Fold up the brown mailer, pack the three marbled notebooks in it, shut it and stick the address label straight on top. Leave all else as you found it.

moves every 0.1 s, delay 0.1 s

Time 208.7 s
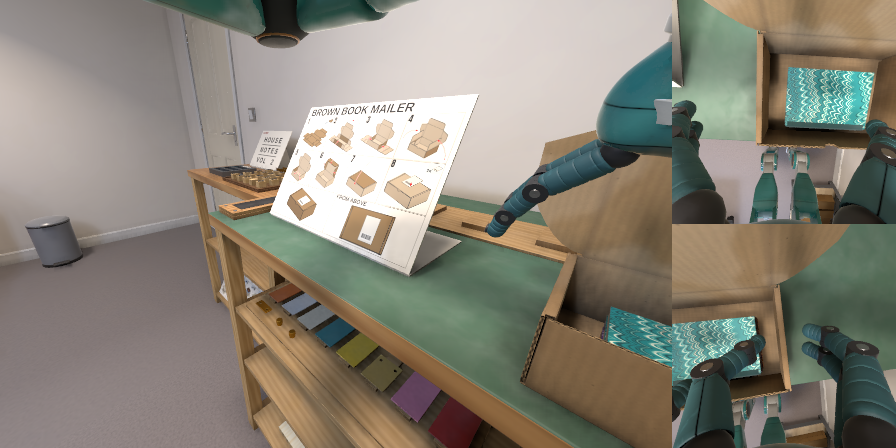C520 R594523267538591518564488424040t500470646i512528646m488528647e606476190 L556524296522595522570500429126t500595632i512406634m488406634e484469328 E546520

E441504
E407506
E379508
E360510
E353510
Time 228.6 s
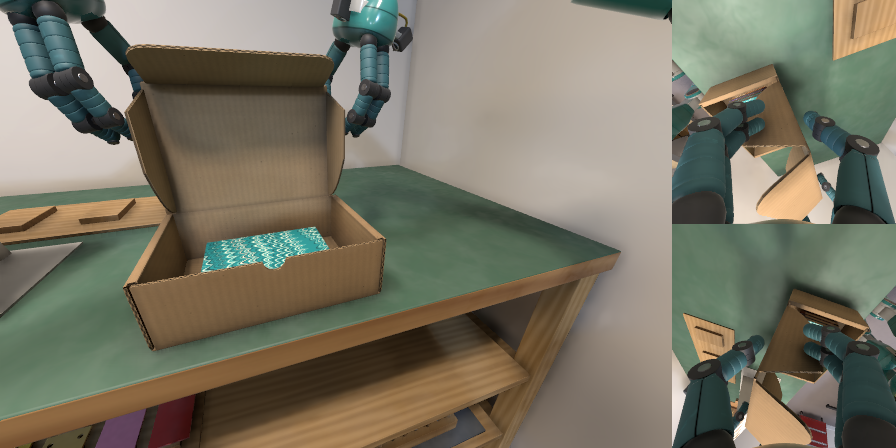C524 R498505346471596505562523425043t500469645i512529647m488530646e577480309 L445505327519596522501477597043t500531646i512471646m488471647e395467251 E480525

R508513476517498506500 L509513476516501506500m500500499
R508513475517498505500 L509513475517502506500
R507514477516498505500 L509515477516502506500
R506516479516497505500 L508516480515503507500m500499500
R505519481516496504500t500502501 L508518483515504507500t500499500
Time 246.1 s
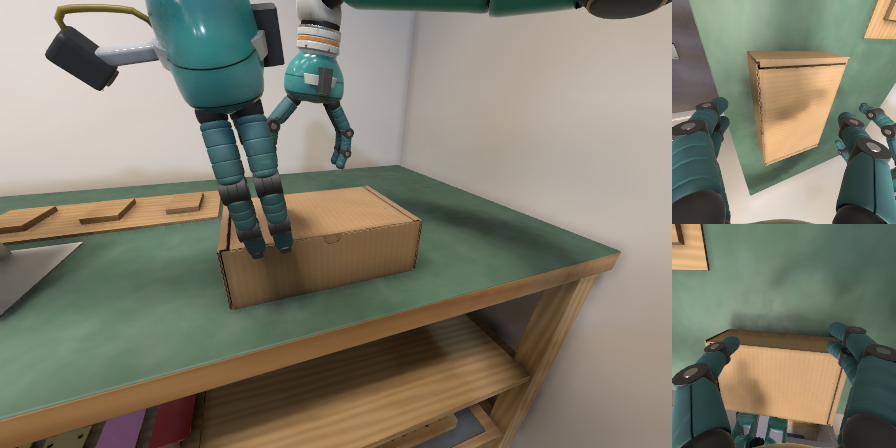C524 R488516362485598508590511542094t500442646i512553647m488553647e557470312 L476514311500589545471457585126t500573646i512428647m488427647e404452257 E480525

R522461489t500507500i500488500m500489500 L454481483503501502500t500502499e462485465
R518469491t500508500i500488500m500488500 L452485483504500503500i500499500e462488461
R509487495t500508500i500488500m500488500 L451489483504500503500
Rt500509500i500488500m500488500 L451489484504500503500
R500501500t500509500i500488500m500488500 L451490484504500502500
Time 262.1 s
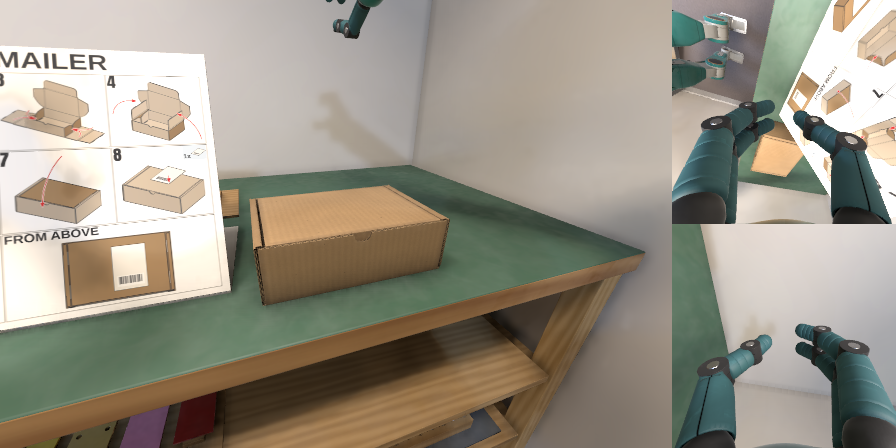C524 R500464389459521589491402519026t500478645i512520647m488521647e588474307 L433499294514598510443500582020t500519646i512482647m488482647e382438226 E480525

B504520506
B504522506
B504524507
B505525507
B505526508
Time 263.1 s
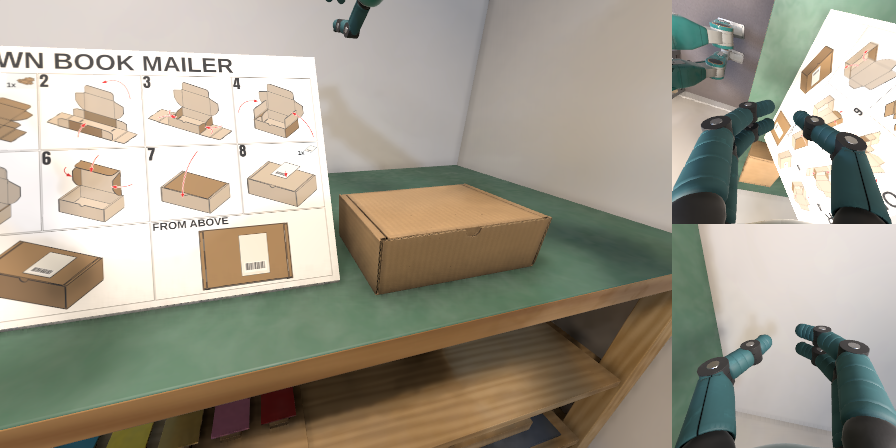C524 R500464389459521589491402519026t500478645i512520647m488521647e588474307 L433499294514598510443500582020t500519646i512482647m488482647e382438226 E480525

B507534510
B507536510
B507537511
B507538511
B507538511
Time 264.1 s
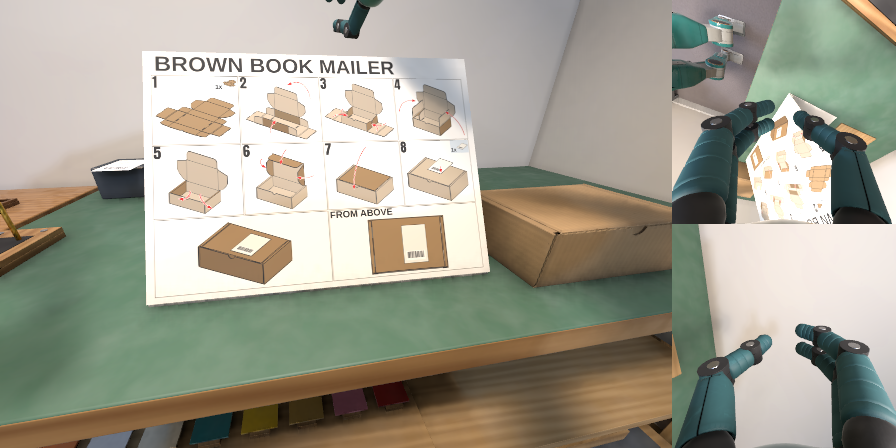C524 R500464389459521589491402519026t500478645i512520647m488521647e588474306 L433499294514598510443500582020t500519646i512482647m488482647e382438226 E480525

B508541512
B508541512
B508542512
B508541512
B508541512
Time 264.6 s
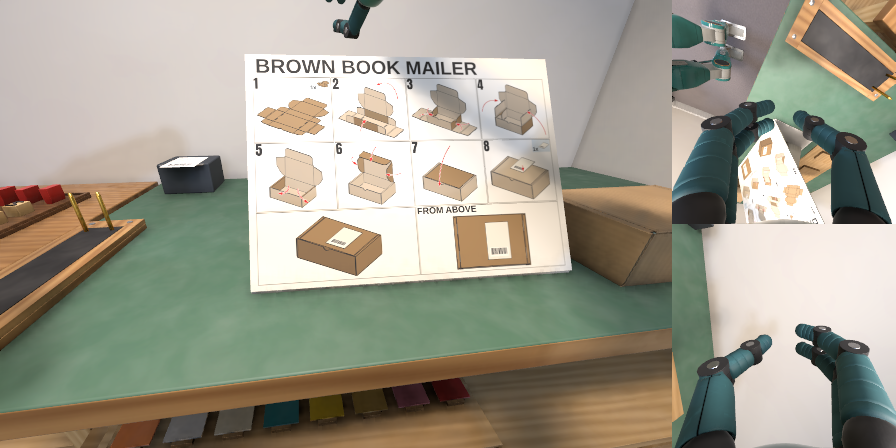C524 R500464389460521589491402519026t500478645i512520647m488521647e589474307 L433499294514598510443500582020t500519646i512482647m488482647e383438226 E480525

B508541512
B508540511
B507539511
B507540512
B507539512
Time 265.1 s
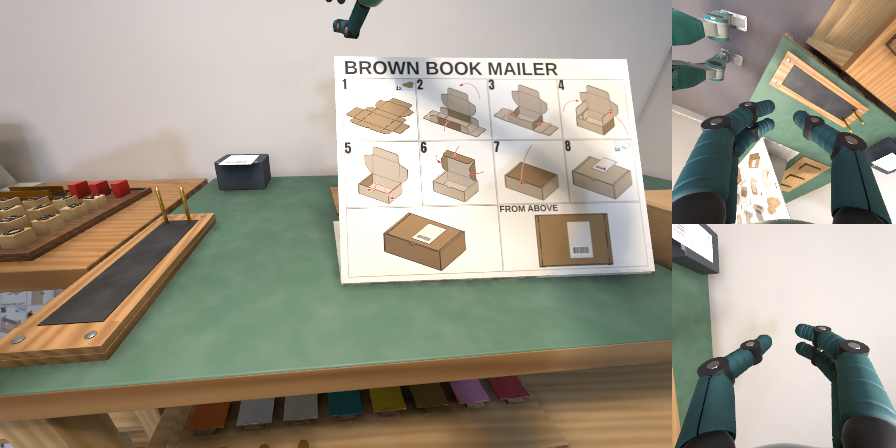C524 R500464389459521589491402519026t500478645i512520647m488521647e588474307 L433499294514598510443500582020t500519646i512482647m488482647e382438226 E480525

B508538511
B507537510
B507536510
B507535510
B507534510
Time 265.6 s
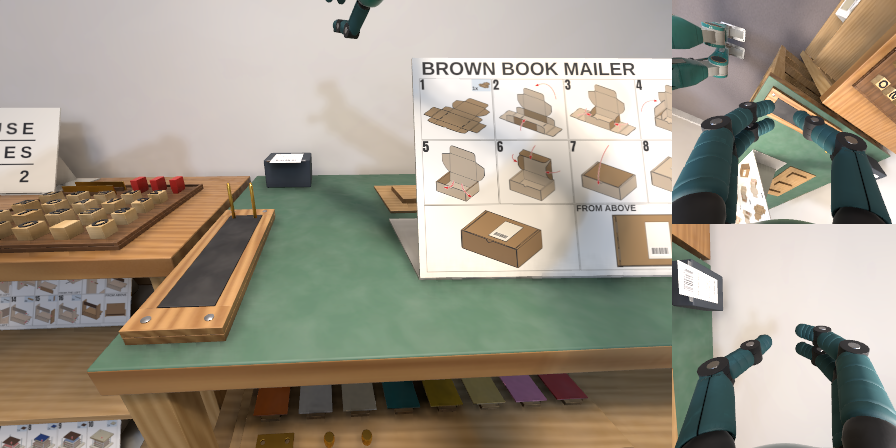C524 R500464389459521589491402519026t500478645i512520647m488521647e591474307 L433499294514598510443500582020t500519646i512482647m488482647e384438227 E480525

B506533510
B506532510
B506530509
B505529508
B505527508
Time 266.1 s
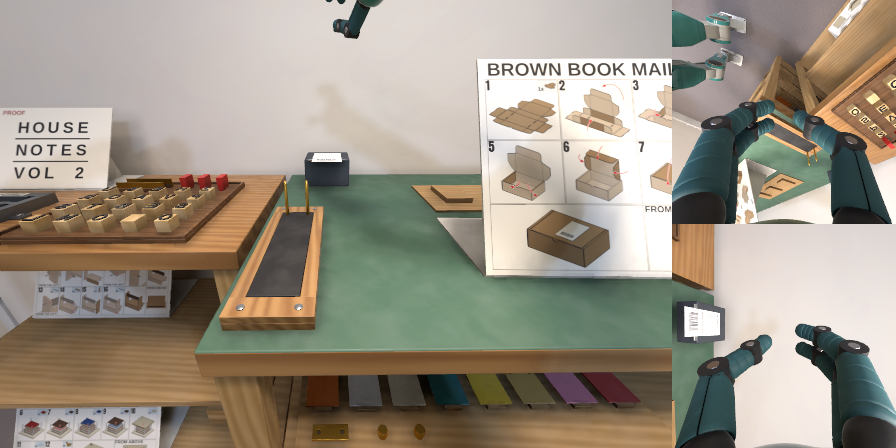C524 R500464389460521589491402519026t500478645i512520647m488521647e590474307 L433499294514598510443500582020t500519646i512482647m488482647e384438227 E480525

B505526508
B505524507
B505523506
B504521506
B504519506
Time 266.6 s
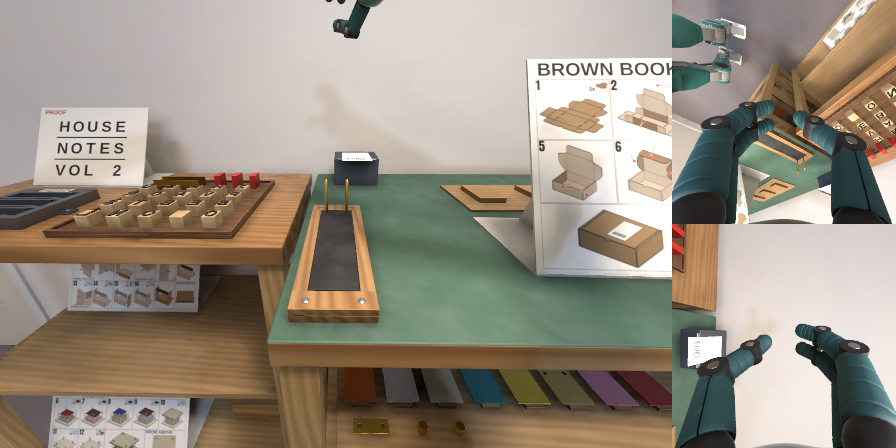C524 R500464389460521589491402519026t500478645i512520647m488521647e588474307 L433499294514598510443500582020t500519646i512482647m488482647e383438226 E480525

B503517505
B503516504
B503514504
B502512504
B502509503
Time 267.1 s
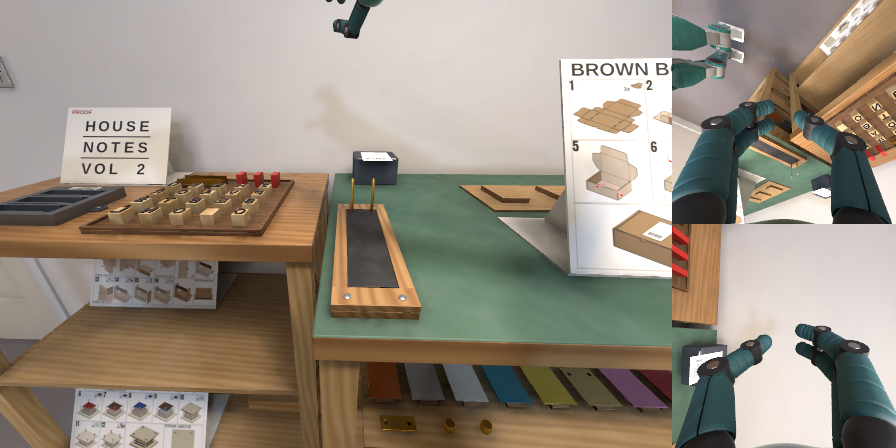C524 R500464389460521589491402519026t500478645i512520647m488521647e589474307 L433499294514598510443500582020t500519646i512482647m488482647e383438226 E480525

B502507502
B501506501
hold
B500502501
hold
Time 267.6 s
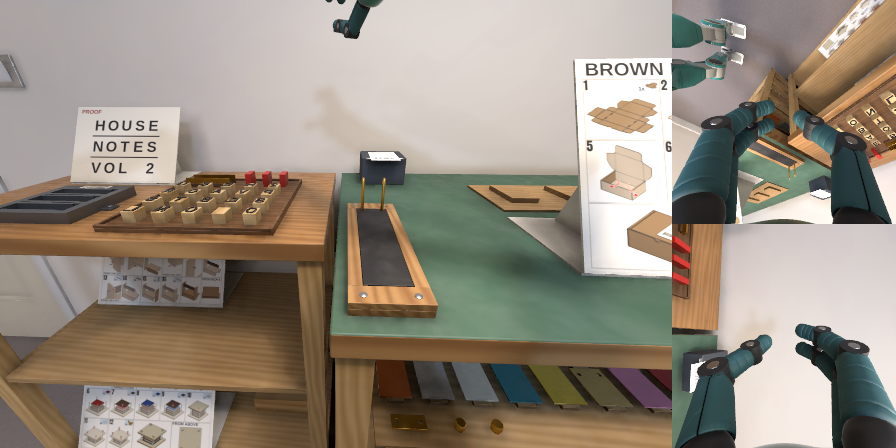C524 R500464389459521589491402519026t500478645i512520647m488521647e589474307 L433499294514598510443500582020t500519646i512482647m488482647e383438226 E480525

hold
hold
hold
R513518504500501500500
R526535508500503500500
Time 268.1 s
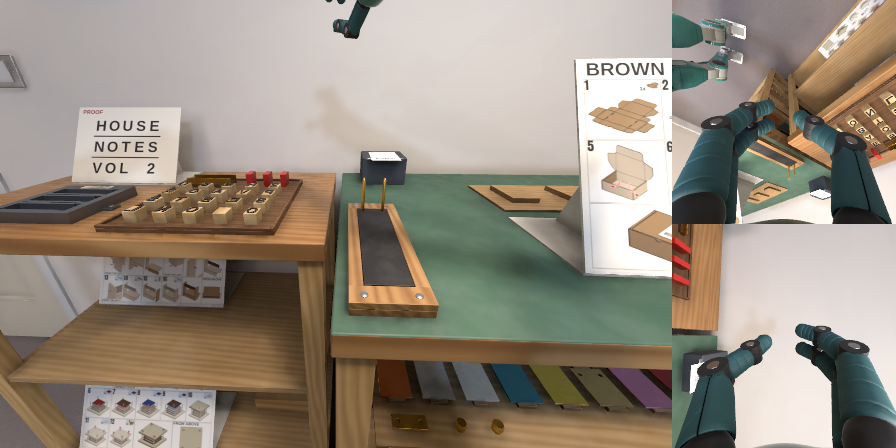C524 R502466390460521589491402519026t500478645i512521647m488521647e590475306 L433499294514598510443500582020t500519646i512482647m488482647e383438226 E480525

R533544510500503500500
R532542509500503500500
R531542509500503500500e519518487
R530542509500503500500e517517487
R529543509500503500500e514519488
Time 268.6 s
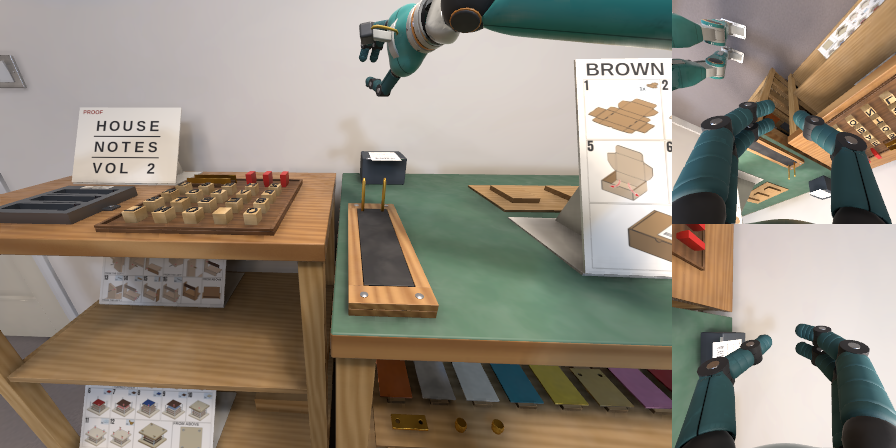C524 R519489395465521591492402519026t500478645i512521647m488521647e601486299 L433499294514598510443500582020t500519646i512482647m488482647e382438226 E480525

R527543509500503500500e510521489
R523543509500503500500e506523490
R518541508e501524491
R514544507500502500500e497526492
R510539506e494524493
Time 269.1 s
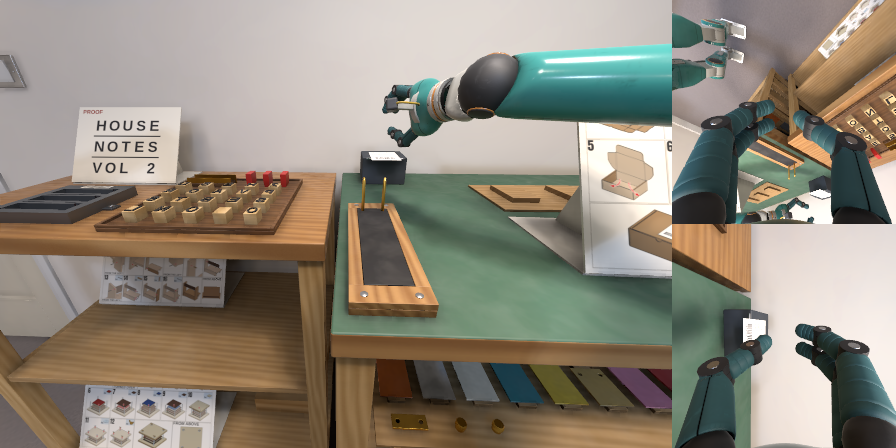C524 R531515400470521593493402520026t500478645i512521647m488521647e603498294 L433499294514598510443500582020t500519646i512482647m488482647e382438226 E480525

R505526504500501500500e495516496
hold
R500501500
hold
hold
hold
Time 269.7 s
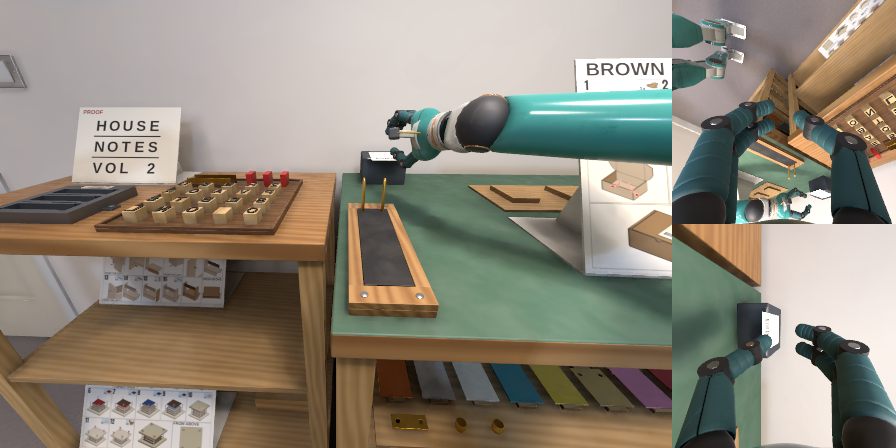C524 R532519401470521593493402520026t500478645i512521647m488521647e602502293 L433499294514598510443500582020t500519646i512482647m488482647e382438226 E480525

hold
R501499500
hold
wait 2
R503514512506500503500
R506527524512500505500
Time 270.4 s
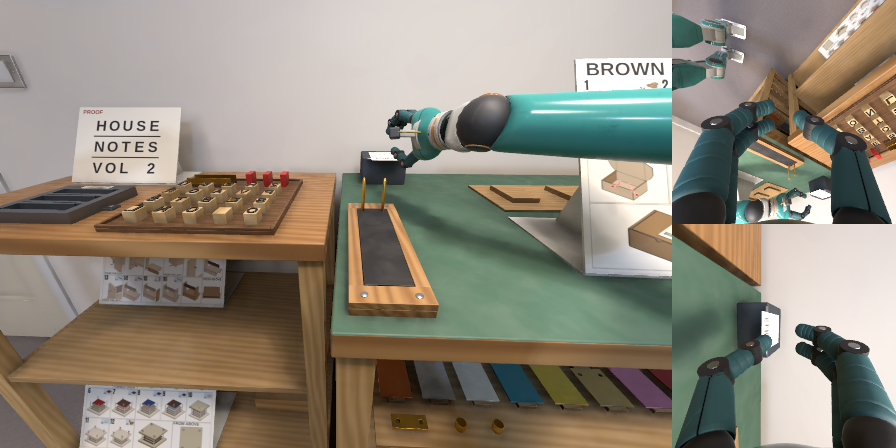C524 R533522404469514594496401514026t500478645i512521647m488521647e600506292 L433499294514598510443500582020t500519646i512482647m488482647e382438226 E480525

R506533528512500504500
R503522528511500503500
R500515526507501502500
R498511524504501501500
R497505517
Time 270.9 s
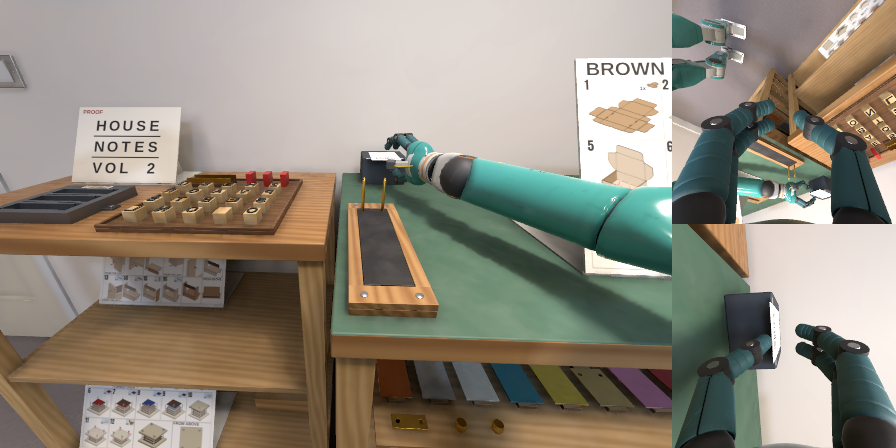C524 R534530417469500595500400500026t500478645i512521647m488521647e573524290 L433499294514598510443500582020t500519646i512482647m488482647e382438226 E480525

hold
R500501501
hold
Rt500501500i500499500m500499500
Rt500505500i500495500m500494500
hold
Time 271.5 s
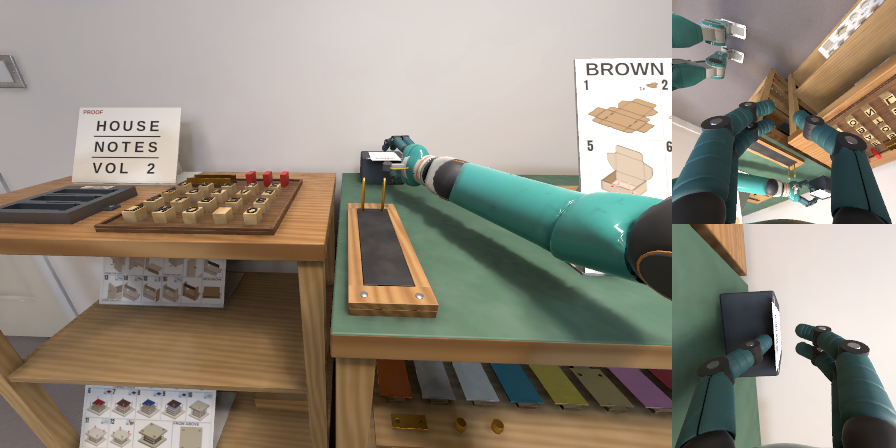C524 R533532419469500595500400500025t500478645i512520647m488520647e568524291 L433499294514598510443500582020t500519646i512482647m488482647e382438226 E480525

Rt500505500i500494500m500494500
Rt500505500i500494500m500494500
Rt500505500i500494500m500494500
Rt500505500i500494500m500494500
R500500500t500505500i500494500m500494500
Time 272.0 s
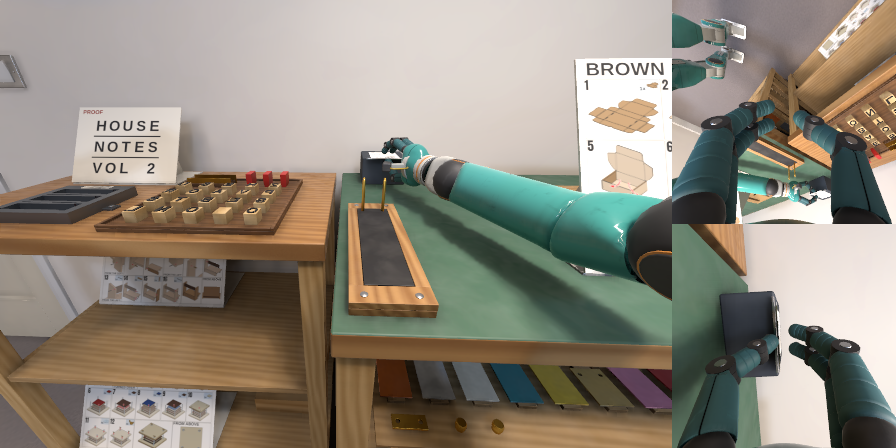C524 R533532419470500595500400500008t500487645i512511647m488511647e568524291 L433499294514598510443500582020t500519646i512482647m488482647e382438226 E480525

Rt500505500i500494500m500494500
Rt500505500
Rt500503500i500498499m500498499
Rt500511494i500490495m500491495
Rt500521487i500482490m500483490
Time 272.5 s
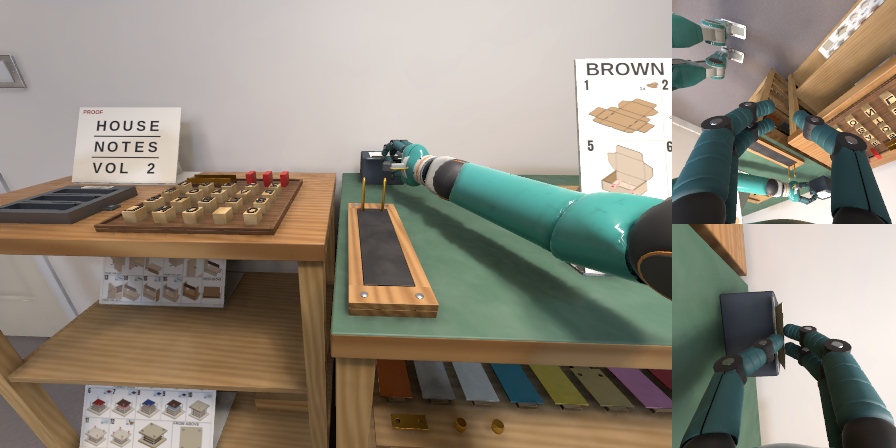C524 R533532419470500595500400500000t500491646i512507647m488505647e568524291 L433499294514598510443500582020t500519646i512482647m488482647e382438226 E480525

Rt500527482i500477487m500478487
Rm500479488
Ri500479489
Rt500525484
hold
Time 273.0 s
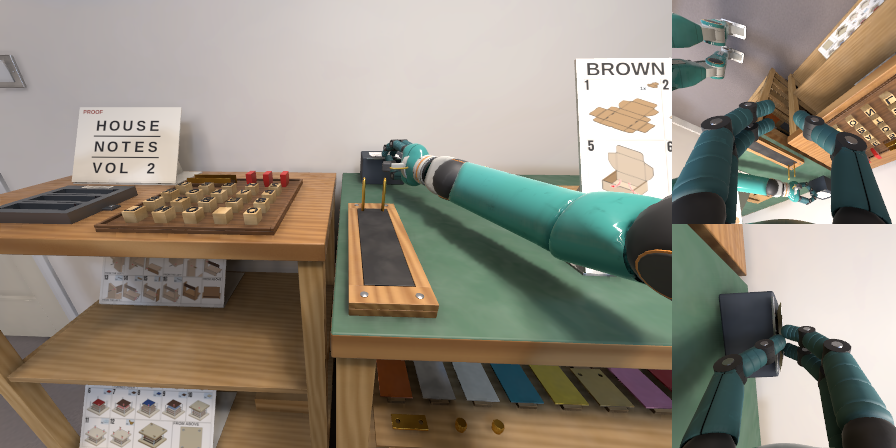C524 R533532419470500595500400500000t500493644i512505646m488504646e568524291 L433499294514598510443500582020t500519646i512482647m488482647e382438226 E480525

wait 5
R500492499
R500479498
R500467495
R499462490
R496459486499499500500e545464509
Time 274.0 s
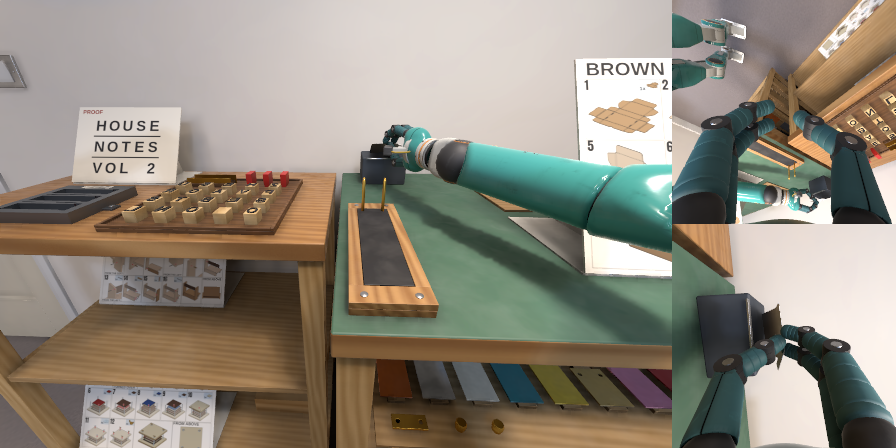C524 R533519417470499595500400499000t500493644i512505646m488504646e583516294 L433499294514598510443500582020t500519646i512482647m488482647e382438226 E480525

R491457482499497500500e538462508
R483461479499496499500e527467506
R472466477499494499500e515473506
R465472477499493499500t500522487i500482491m500481491e507477507
R462473478499493499500t500517491i500486493m500485493e501479508
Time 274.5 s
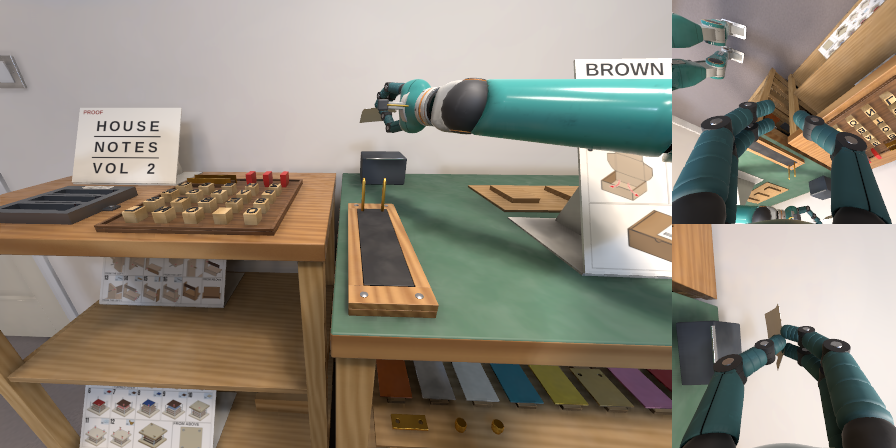C524 R522499406462501593499400501000t500493644i512504646m488504646e596500297 L433499294514598510443500582020t500519646i512482647m488482647e382438226 E480525

R461475477499492499500e498481509
R461476477499492500500e496482509
R461476477499492500500
R461474477499492499500
R461475477499492499500
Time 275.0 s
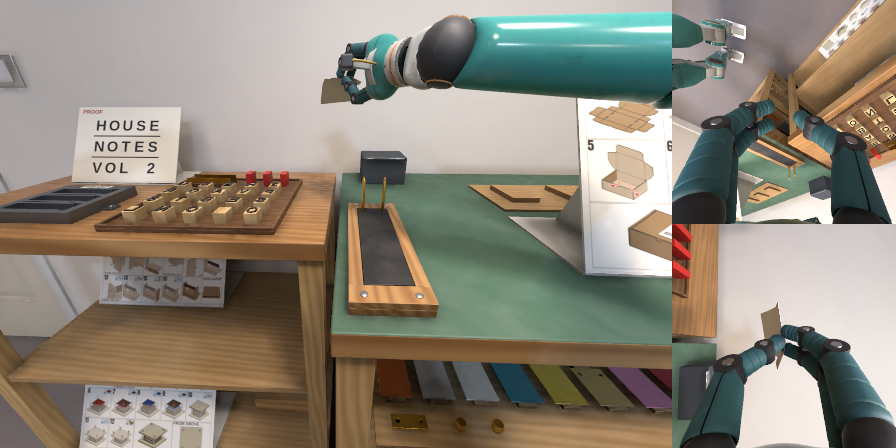C524 R500485393450503586498400503000t500493644i512504646m488504646e593490302 L433499294514598510443500582020t500519646i512482647m488482647e382438226 E480525

R461476477499492499500
R460476477499492500500
R461476477499493500500e483481509
R461476477499493499500
R461475477499492499500
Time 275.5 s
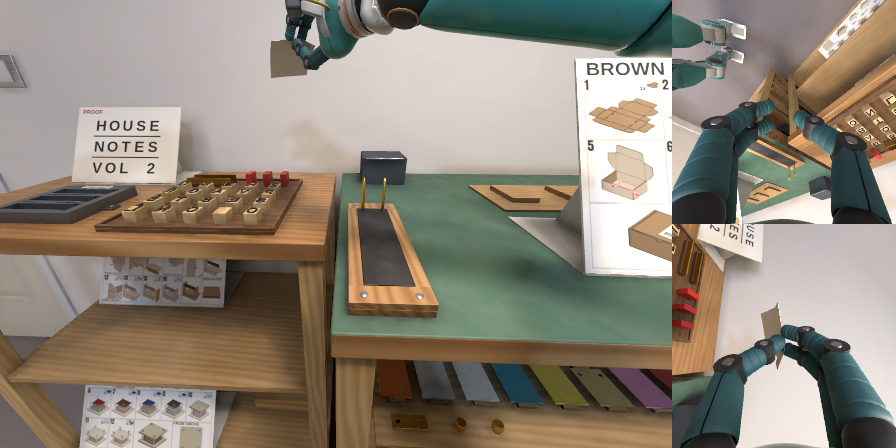C524 R477471379437505578496400504000t500493644i512504646m488504646e584481307 L433499294514598510443500582020t500519646i512482647m488482647e382438226 E480525

R460477477499492499500
R461476477499492499500
R471482483499494500500
R488492492
hold
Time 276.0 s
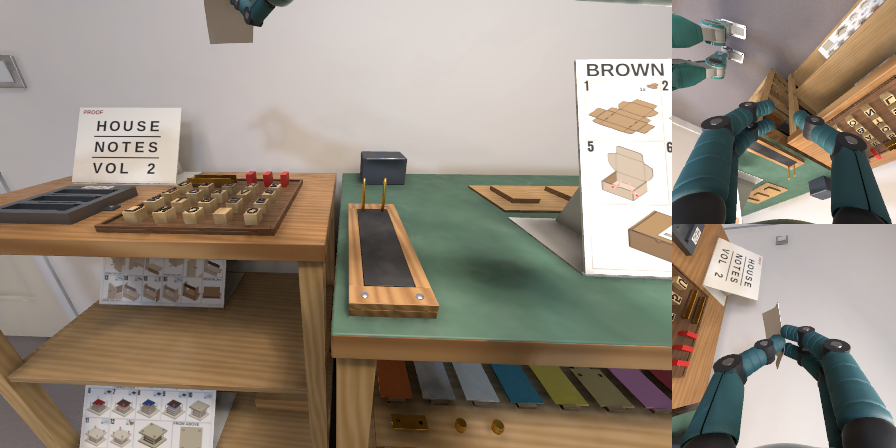C524 R462463371430507571495400505000t500493644i512504646m488504646e574475310 L433499294514598510443500582020t500519646i512482647m488482647e383438226 E480525

hold
R500500501
hold
B500498499
B500496498
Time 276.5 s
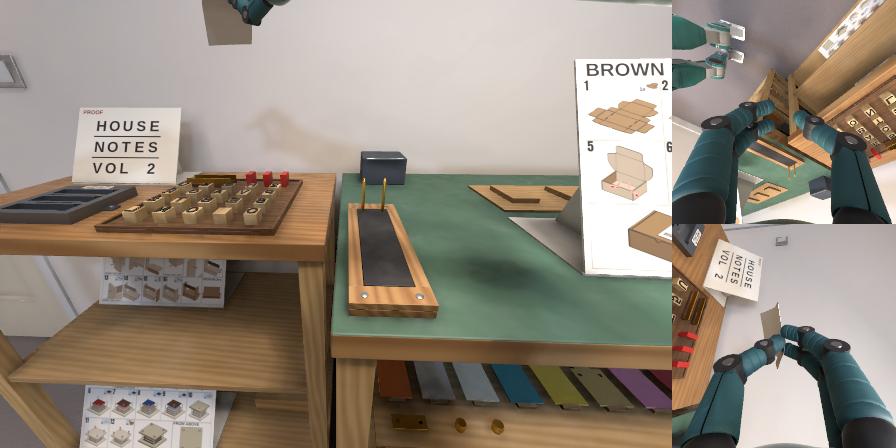C524 R462463371430507571495400505000t500493644i512504646m488504646e574475310 L433499294514598510443500582020t500519646i512482647m488482647e383438226 E480525

B499494497
B499492496
B499489495
Rt500518490i500487494 B499488494
B499486493
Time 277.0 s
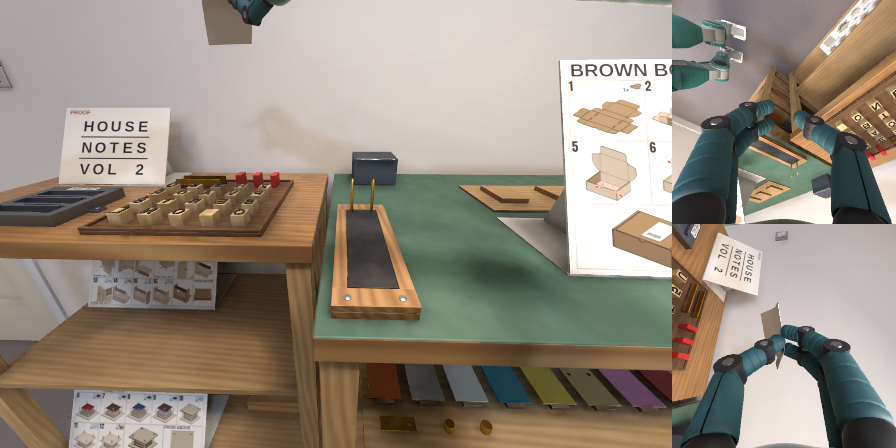C524 R462463371430507571495400505000t500493644i512505646m488504646e573475310 L433499294514598510443500582020t500519646i512482647m488482647e382438226 E480525

B499484492
B498482491
B498481490
B498479490
B498477489
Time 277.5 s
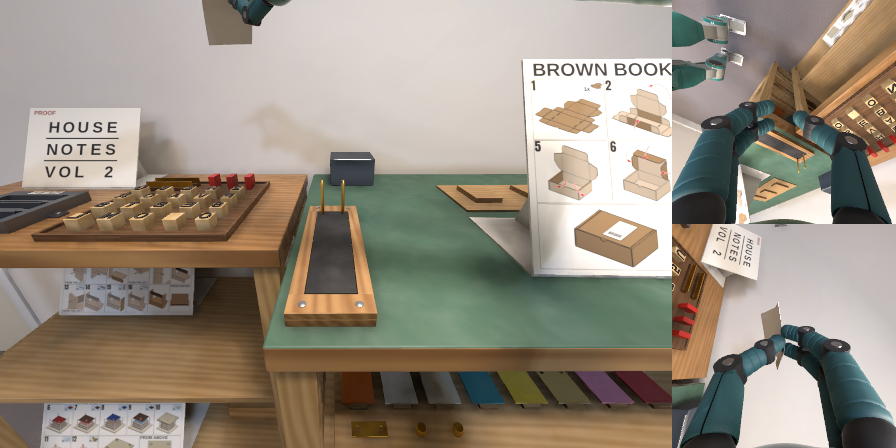C524 R462463371430507571495400505000t500493644i512505646m488504646e574475310 L433499294514598510443500582020t500519646i512482647m488482647e383438226 E480525

B497475488
B497474487
B497473486
B497471485
R500500500 B497469485
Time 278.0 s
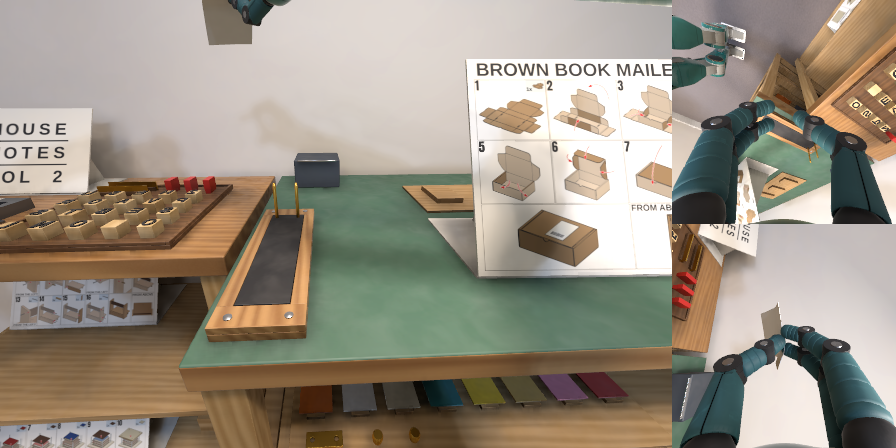C524 R462463371430507571495400505000t500493644i512505646m488504646e574475310 L433499294514598510443500582020t500519646i512482647m488482647e383438226 E480525

B497468484
B497467483
B496466483
B496465483
B496463482
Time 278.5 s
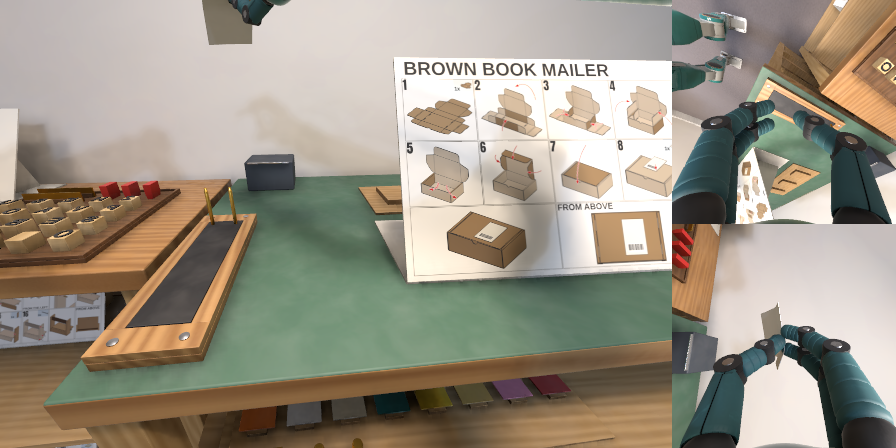C524 R462463371430507571495400505000t500493644i512505646m488504646e574475310 L433499294514598510443500582020t500519646i512482647m488482647e383438226 E480525

B496462481
B496462481
B496461481
B496461480
B496460480
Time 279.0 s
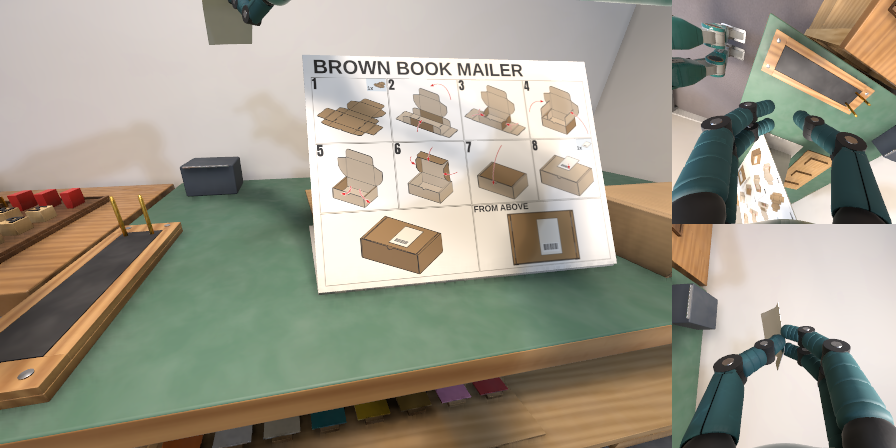C524 R462463371430507571495400505000t500493644i512505646m488504646e571475310 L433499294514598510443500582020t500519646i512482647m488482647e380438225 E480525

B496460480
B496460480
B495459480
B495458479
B495458479
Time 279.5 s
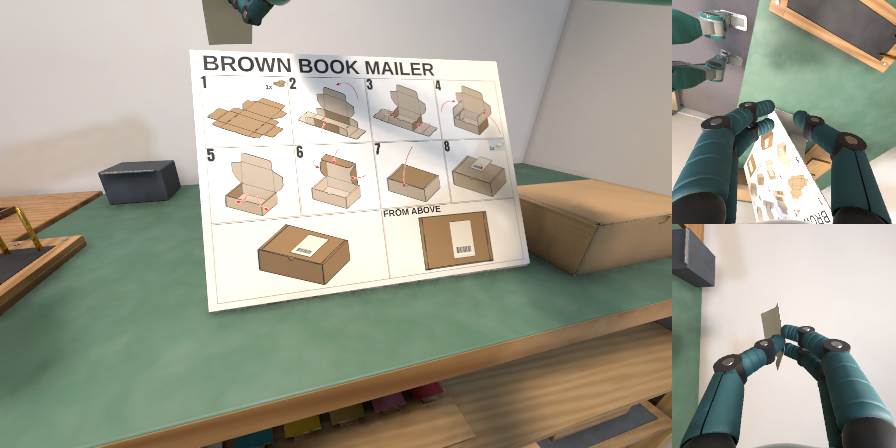C524 R462463371430507571495400505000t500493644i512505646m488504646e574475310 L433499294514598510443500582020t500519646i512482647m488482647e383438226 E480525

B496459479
B496460480
B496460480
B496460480
B496460480
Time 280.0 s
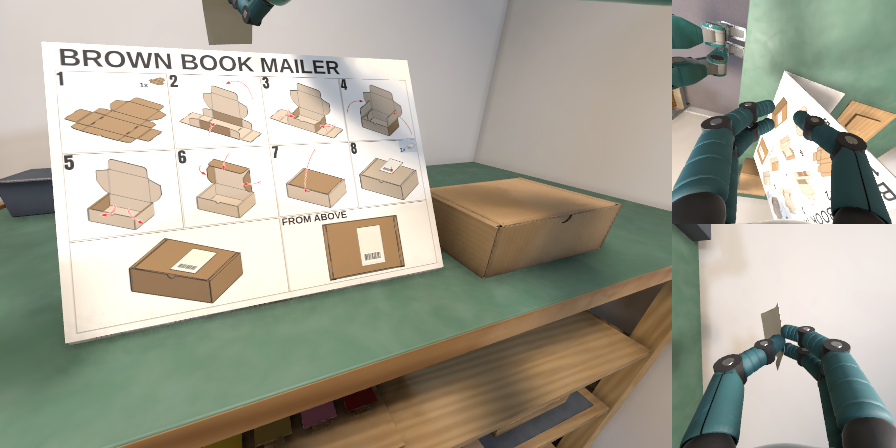C524 R462463371430507571495400505000t500493644i512505646m488504646e574475310 L433499294514598510443500582020t500519646i512482647m488482647e383438226 E480525

B495460480
B495461481
B496462481
B497463482
Rm500484492 B497464482
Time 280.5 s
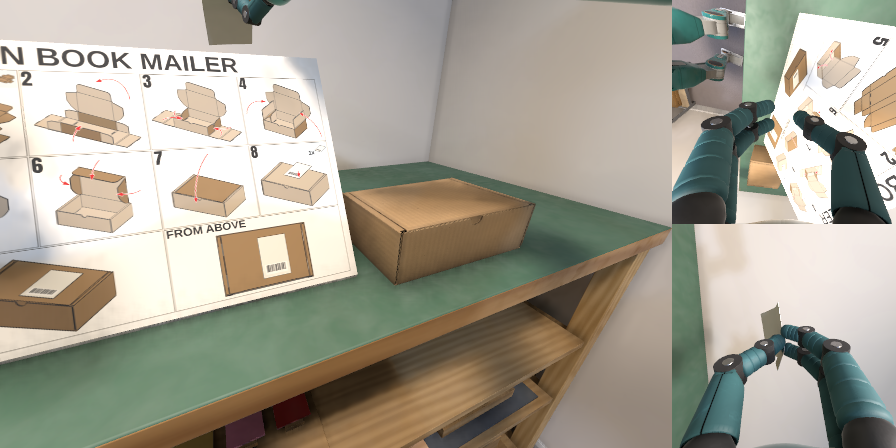C524 R462463371430507571495400505000t500493644i512505646m488504646e574475310 L433499294514598510443500582020t500519646i512482647m488482647e382438226 E480525

B496465482
B496466483
B496467484
B497468484
B497470485
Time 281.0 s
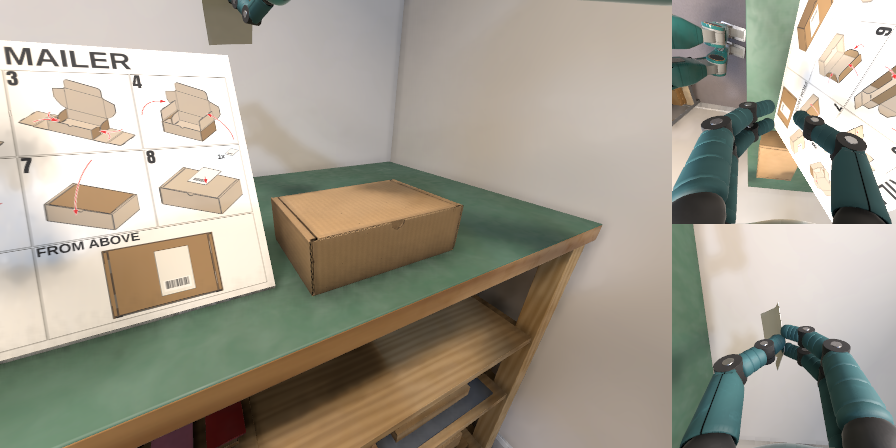C524 R463463371430507571495400505000t500493644i512505646m488504646e574475310 L433499294514598510443500582020t500519646i512482647m488482647e382438226 E480525

B497471486
B497472486
B498474487
B498476488
B498477489
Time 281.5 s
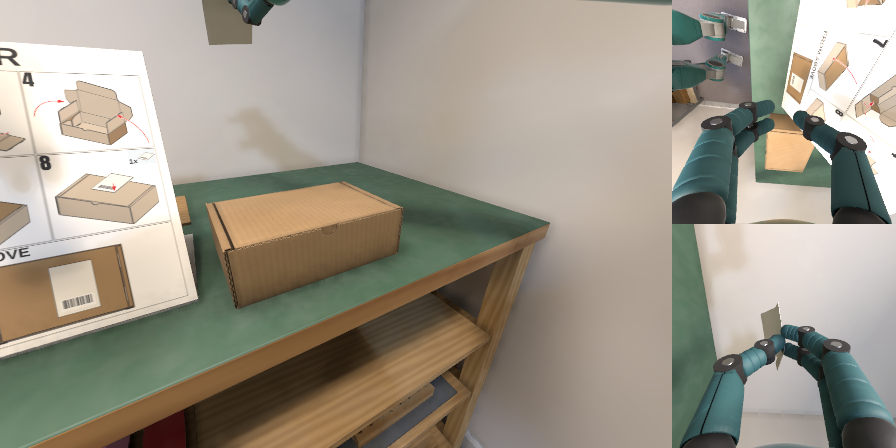C524 R463463371430507571495400505000t500493644i512505646m488504646e574475310 L433499294514598510443500582020t500519646i512482647m488482647e382438226 E480525

B498479489
B498481490
B498483491
B498484493
B499486494
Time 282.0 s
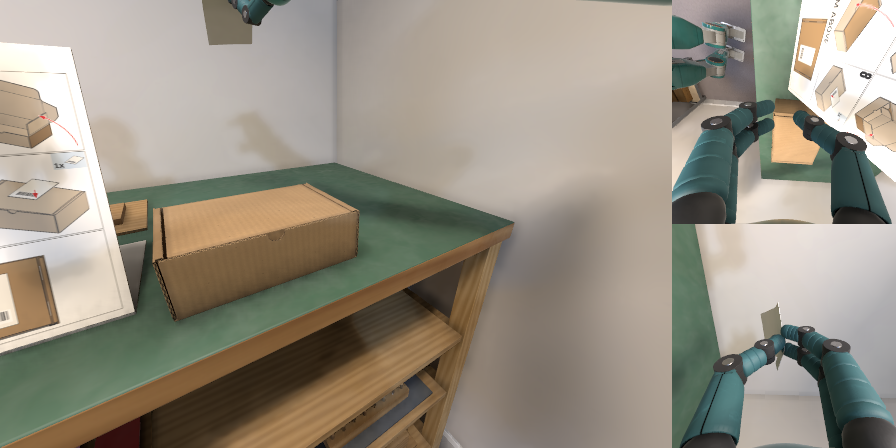C524 R462463371430507571495400505000t500493644i512505646m488504646e574475310 L433499294514598510443500582020t500519646i512482647m488482647e382438226 E480525

B499488494
B499491495
B499493496
B500494497
hold
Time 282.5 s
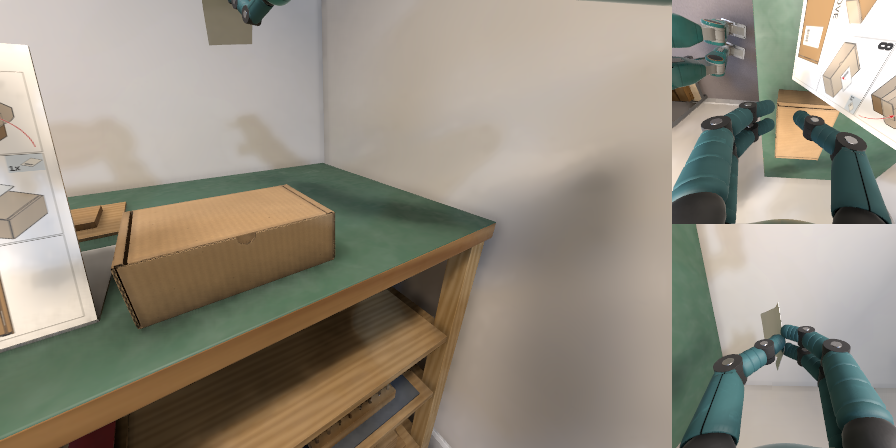C524 R462463371430507571495400505000t500493644i512505646m488504646e574475310 L433499294514598510443500582020t500519646i512482647m488482647e383438226 E480525

B500498499
hold
hold
hold
hold
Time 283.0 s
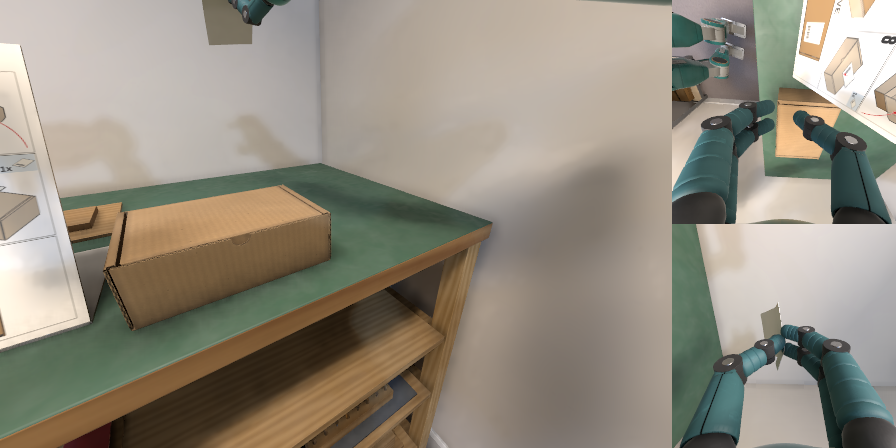C524 R462463371430507571495400505000t500493644i512505646m488504646e574475310 L433499294514598510443500582020t500519646i512482647m488482647e382438226 E480525

R503515483500498500500 L505507518500501500500
R506530466500496500500 L509514535
R509537460500496500500t500519489m500483490 L511518543500501500500
R508535460500496500500t500521487i500484492m500481489e519527491 L509518543
R507535459500496500500t500519490i500486494m500483491e517526489 L507519542
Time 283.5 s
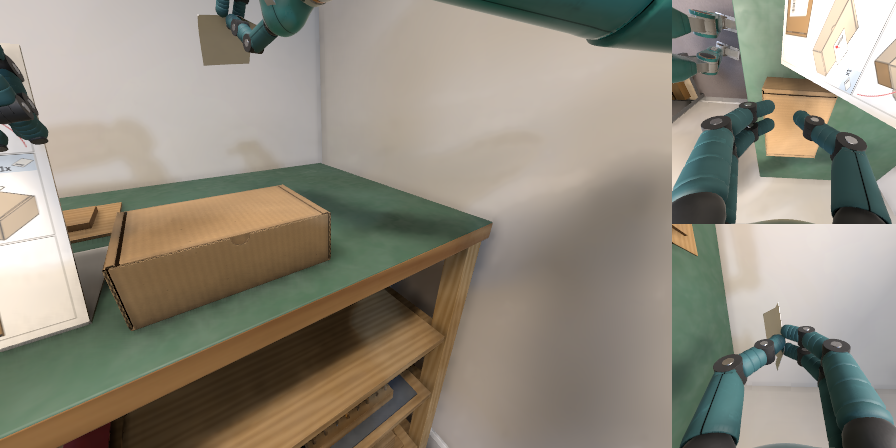C524 R466479353426507567495400505000t500493644i512505646m488504646e582486307 L437507313515599509444501583020t500519646i512482647m488482647e390443240 E480525

R507537459500495500500t500521487i500484492m500481489e516528487 L506520538
R507538461500495500500t500517491i500487494m500484492e516530486 L504512523
R508540463499495500500e515532484 L501506508
R507540466500495500500e515531482
R507541470500495500500e514530480
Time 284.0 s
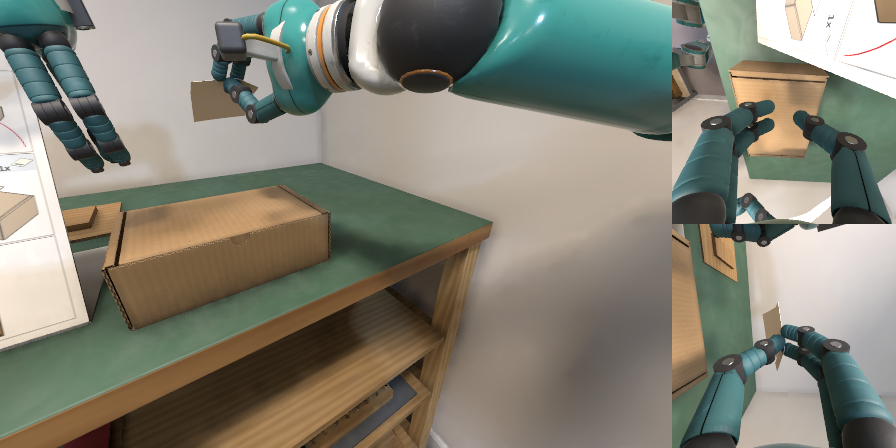C524 R469497335421507561494400504000t500493644i512505646m488504646e590502299 L438511321514598510444500583020t500519646i512482647m488482647e396447249 E480525

R506541476499495499500e512527481
R504538482499496499500e509523483
R502533490498498498500
R500529497498499497500
R500518500499499497500
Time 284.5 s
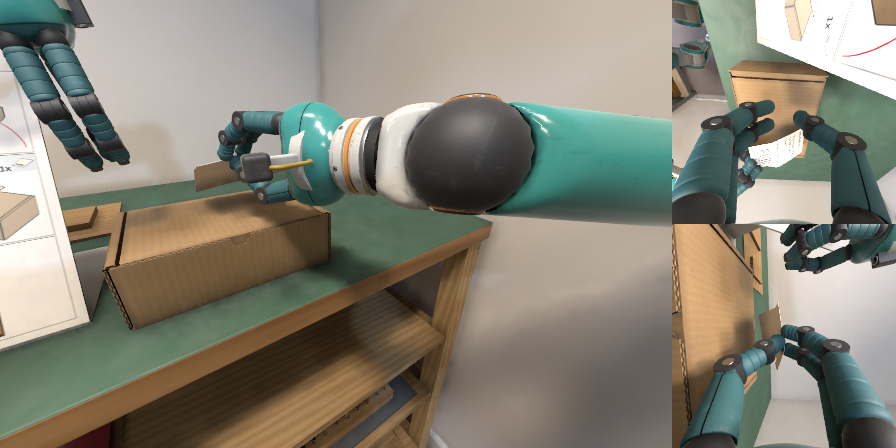C524 R471517327418511556491401506000t500493644i512505646m488504646e594513291 L438511321514598510444500583020t500519646i512482647m488482647e396447249 E480525

R500507500
hold
hold
R500501501499501500500 Lt500498499i500502499m500502499
R500504502499502500500 L502501503t500493497i500505498m500505498
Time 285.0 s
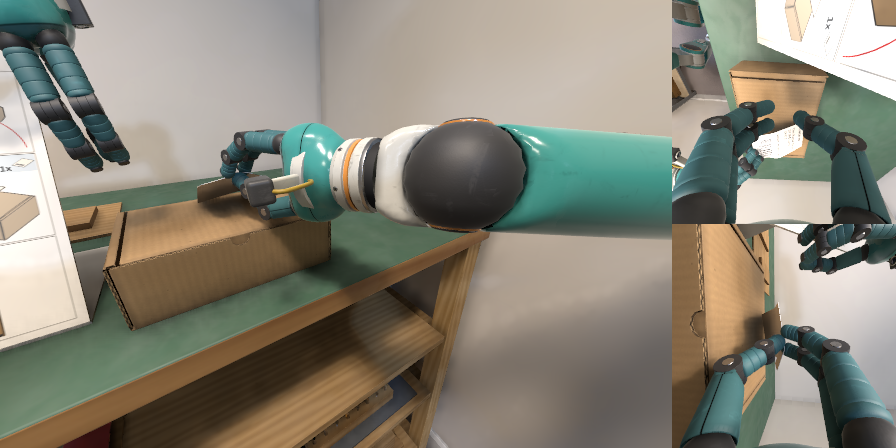C524 R471519327418512556490401507000t500493644i512505646m488504646e594513291 L438511321514598510444500583019t500519645i512482646m488482646e396447249 E480525

R500508502 L512506519499500502500t500497499i500502499m500502499
R500511501 L524512536497501504500t500493498i500505499m500505499e543509535
R501509501 L530516543497501504500t500489496i500508498m500509498e556513540
L529515542498500504500t500489495i500509497m500509497e560517536
Rt500520488i500485492m500482490 L527521532499499503500t500507503i500496502m500496502
